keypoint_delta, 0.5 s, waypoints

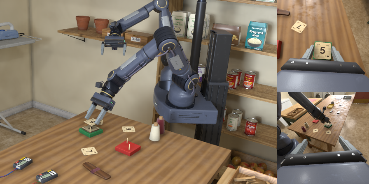R -110 451 1906, 1 46 -89, -100 5 2, 110. L -167 671 1479, -44 77 -47, -73 0 68, 60. Camera 738, 2 33 94, 100 -7 0

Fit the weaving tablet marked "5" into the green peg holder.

R500500500500500500500500500 L497504499503498495497497501
